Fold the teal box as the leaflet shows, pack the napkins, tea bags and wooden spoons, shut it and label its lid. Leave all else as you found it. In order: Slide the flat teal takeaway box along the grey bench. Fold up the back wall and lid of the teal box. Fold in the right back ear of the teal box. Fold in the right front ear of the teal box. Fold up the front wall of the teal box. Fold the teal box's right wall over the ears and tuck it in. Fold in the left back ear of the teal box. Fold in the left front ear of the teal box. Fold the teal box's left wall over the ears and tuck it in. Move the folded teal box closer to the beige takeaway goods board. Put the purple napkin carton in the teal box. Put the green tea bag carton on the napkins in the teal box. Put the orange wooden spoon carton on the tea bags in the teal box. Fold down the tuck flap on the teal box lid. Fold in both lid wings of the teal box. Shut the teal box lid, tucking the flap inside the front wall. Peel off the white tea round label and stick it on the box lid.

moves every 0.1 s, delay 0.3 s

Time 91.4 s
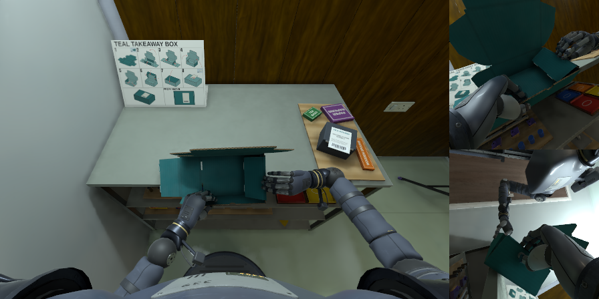C554 R539642320411534530455437437015t515540622i521572627m504570627r487567623l473563609e604616252 L492655309549572548484562423000t515460624i520448625m504449625r488451621l473451609e424619202 E500554

Rt501502499i500482496
R498512505498502497500t501503499m501486496
R497511504498506493500t501504499i500481496r501494498 L500503504497500501500
R496509503499510488500t501505499i500480496 L500502505496500500500
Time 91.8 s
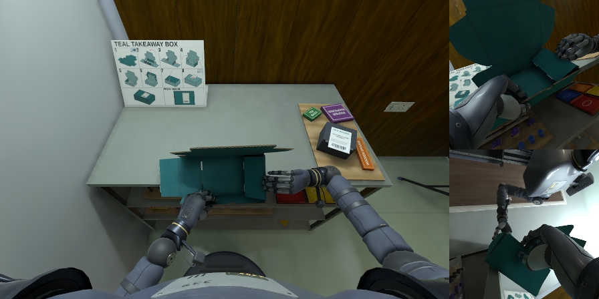C554 R540642321409531527459436435016t515542621i521574627m504573628r487569623l473563609e602617255 L492655309549572549484562423000t515460624i520448625m504449625r488451621l473451609e424619202 E500554

R495509503499512486500t501507498 L500502505496500500500
R495509503499512486500t501508497i500481495m500486496r500496499e509496477 L500502506496500500500
R494510503499512486500t501509496i500481495
R494510504499512487500t502510495l500499500
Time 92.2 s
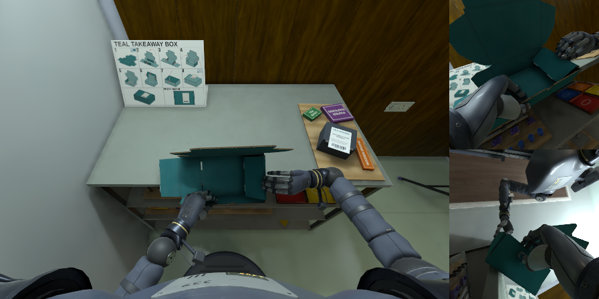C554 R539642320413537533451439438015t515542622i520573627m504571627r487567622l473563609e605616250 L492655309549573547484560422000t515460624i520448625m504449625r488451622l473451609e424619202 E500554

R494510504499511487500t502512495i500482495
R495509504499511487500t503513495m501489497
R495509504499511488500t503514494i500483495
R495509505499511488500t504515494i500483495m501490497r501497499l500499500 Lt502461477i498521489m500507497
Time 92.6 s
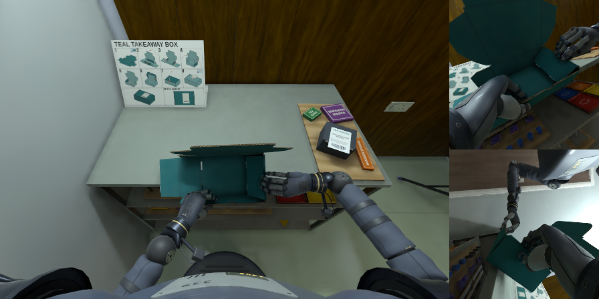C554 R538642320427550546432449447012t514541622i521569626m503568626r487566621l473563609e610613241 L492654309549574545484559420000t515460624i521448625m504449625r488451621l473451609e425619202 E500554

R495509505499511488500t504517493i500483495m501490497r501497499
R496509505500510489500i499483495
R496510505500510489500t504519492i499483495 Li497520490m501505498
R496510506499510489500t504521491i499483495m501491497r500498500l500499500
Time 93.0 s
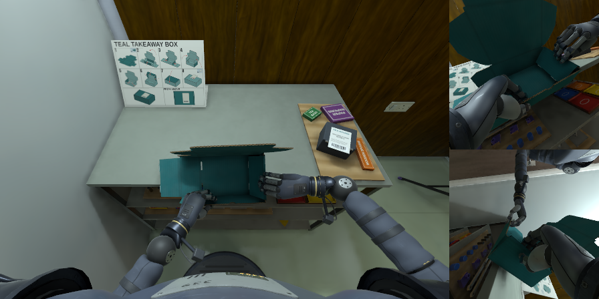C554 R537642319444561556417462459010t513540621i521566625m503565625r487565621l473562609e615608235 L492654309549574545484559420000t515460624i521448625m504449625r488451621l473451609e425619202 E500554

R497510506499506493500t505522490i500483495m501491497
Rt505523489r500498500
Rt505525488i500483494m501491497r500497499l500499500 Lm501506497
R499510507i499482494
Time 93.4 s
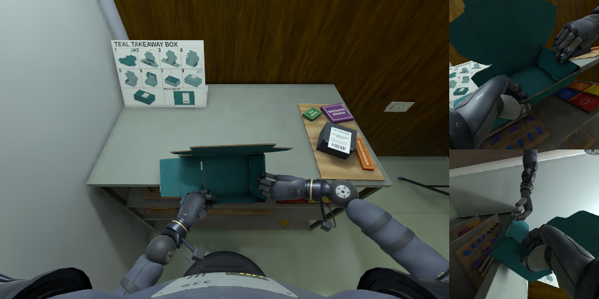C554 R537642319462567563408475471010t513539622i520564625m504563624r488563621l473561609e620603234 L492654309549574545485559420000t515460624i522448625m504449625r488451621l473451609e425619202 E500554

R499510507499502498500t505524489i499483495m500492498
R497510506499504495500t504520492i499486496m500493498r500499500
R496510506499507492500t503514495i500490498m500495499
R495510506500508491500t501505498i500497499m501499499
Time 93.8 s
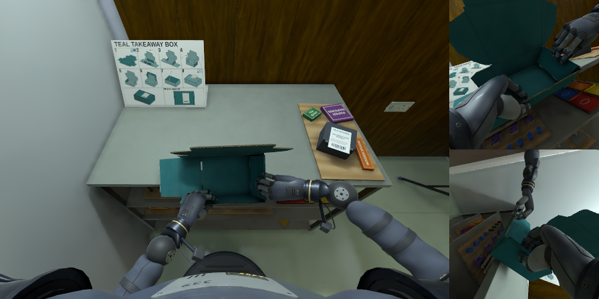C554 R537641319464568564407476472009t513538622i521563625m504563624r488562621l473560609e620603234 L492654309549574545485558420000t515460624i522448625m504449625r488451621l473451609e425619202 E500554

R495510506500508491500t500501499i500501500m501501500r500501500
R495511507499507492500t501501500i500502500m500503501r500503500l500502500
R495511509499507493500
R495509509500507493500t501502499i500501500m500502500r500503500l500503500
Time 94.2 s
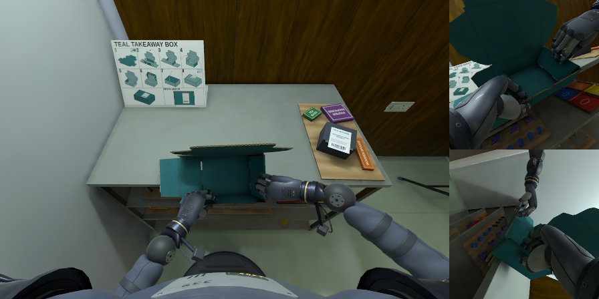C554 R536642319475570567403485480011t513536623i520562625m504562624r488561621l473560609e621602234 L492654309549574545485558420000t515460624i522448625m504449625r488451621l473451609e425619202 E500554

R496508508500507493500t501500499i500504500m500504500r500505500l500506500
R496510510500506494500t502497499i500505500m500506500l500509500
R496511511500505495500i501503500m500503501r500501501l499506500
R498508508500503496500t502500501m500502501r500498501l499500500 L501502503
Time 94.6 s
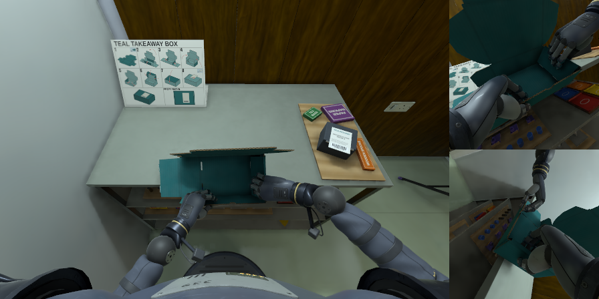C554 R535644320489572569401495490021t513530624i520566625m504566624r488565621l473562609e613610231 L492654309549575545485558420000t515460624i522448625m504449625r488451621l473451609e425619201 E500554

R501504504t501510499i500494499m500497500r500501500
R503502502t502525493i499487497m500493498r500498500
R503502502t504537485i499480495m500489497r500496499
Rt504536484i499480494m500489496
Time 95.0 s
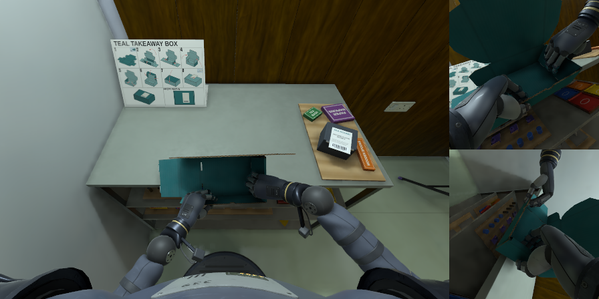C554 R534647322500572569400503497031t514525624i521571625m504571625r488568621l473569609e606616230 L492655309549575545485558420000t515460624i522448625m504449625r488451621l473451609e425619201 E500554

Rt504530487i500483495r500496499l500499500
Rt503524491i500486496m500493498
Rt502520493i500490497m500495498l500499500
Rt502521492i499489496
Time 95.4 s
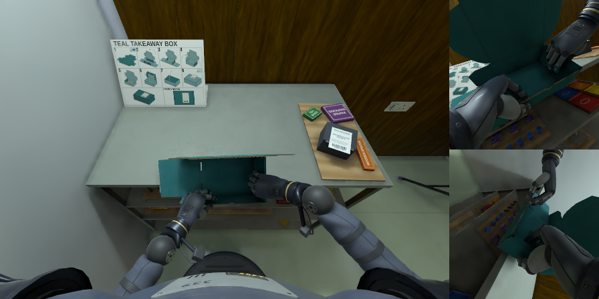C554 R535648323501572569400503497018t514533623i520566625m504566624r488566621l472567609e606615230 L491655309549575545484558420000t515460624i522448625m504449625r488451621l473451609e425619201 E500554

R499500500499500501500t504532485i499483494m501492497r500496499
R501499500498500501500t504534484i499482494m501491497
R501497500498500501500t505535483i500480493m501489496l500498500
R501497499498500500500r501495499
Rt504532484m500489496
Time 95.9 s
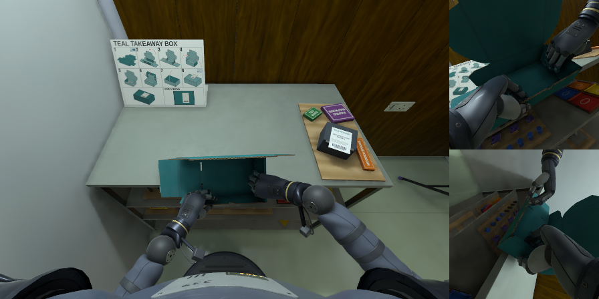C554 R535648323501573569400503497016t514534623i520565625m504566624r487565621l473566609e606615230 L492655309549575545485558420000t515460624i522448625m504449625r488451621l473451609e425619200 E500554

Ri499480492
R500499500
R500499500
hold
